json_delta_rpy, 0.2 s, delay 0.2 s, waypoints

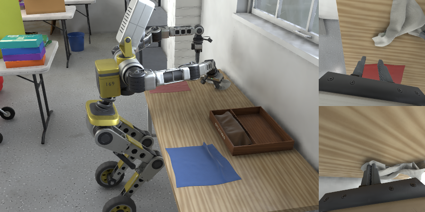R 644 67 28, 46 27 -84, -50 86 0, 2. L 592 289 137, 0 0 -100, -31 -95 0, 35. Base. Camera -268 -1612 866, 26 85 -47, 96 -30 0

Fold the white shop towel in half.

{"right": {"position": {"x": -9.9, "y": -14.0, "z": 12.6}, "rotation": {"roll": -0.1, "pitch": 0.3, "yaw": -0.1}, "grip": 0.00}, "left": {"position": {"x": -1.8, "y": -2.6, "z": -0.1}, "rotation": {"roll": 0.1, "pitch": -0.6, "yaw": 0.5}}, "base": {"forward": -0.1, "left": 0.0, "turn_left": 0.0}}
